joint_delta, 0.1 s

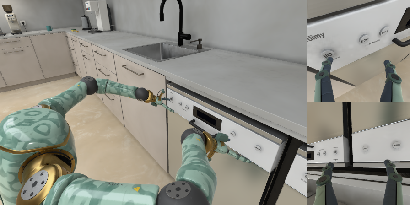R joints 127 54 -121 107 31 -64 5, 584 -262 812, 85 -30 -44, 34 94 0, 83, tips 0 -50 96, 0 49 97. L joints 113 43 -115 79 -122 18 -54, 656 170 760, 81 -30 -50, -43 -88 -18, 83, tips 0 50 96, 0 -49 97. Torso joints 134. Camera 146 -491 1225, 46 75 -47, 84 -55 -5

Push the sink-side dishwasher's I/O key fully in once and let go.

R500499500499500500500500 L524465447453566462472500
